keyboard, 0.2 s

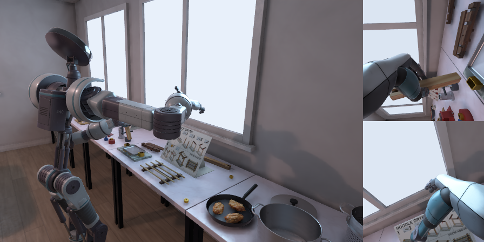R 64 339 1563, -17 56 81, 98 0 21, 119, tips 22 -21 148, 30 137 149, 6 137 151. L -450 547 1883, -43 48 76, -79 21 -58, 24, tips 22 -36 153, 29 -80 155, 5 -81 154. Base. Camera 1577, 1 26 97, 100 -3 0

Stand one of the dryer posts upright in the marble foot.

R> x1 L> a5 f8 s2 q2 j4 x15
